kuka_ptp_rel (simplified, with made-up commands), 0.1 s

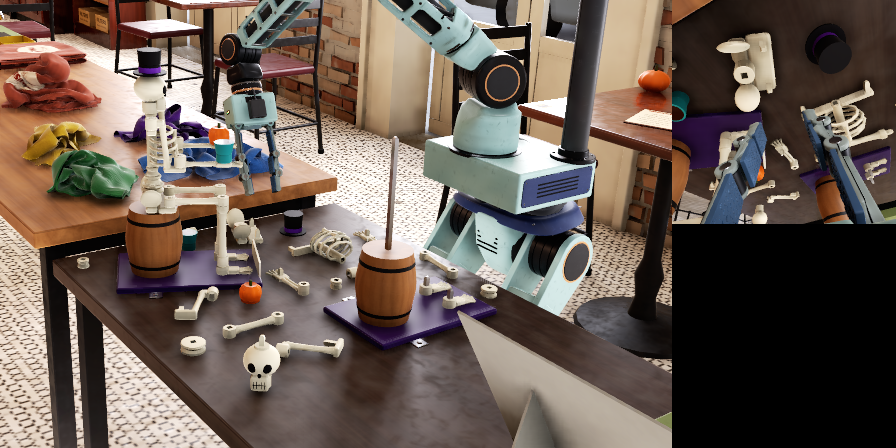R joints 23 46 -35 98 46 72 20, 397 -261 124, 7 44 -89, -98 18 1, 46. Torso joints 308. Base. Camera 1370 1296 741, -56 -75 -36, -81 59 4

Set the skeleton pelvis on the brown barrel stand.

PTP_REL {A1 1.92, A2 2.48, A3 0.45, A4 -3.42, A5 1.47, A6 0.78, A7 1.92}
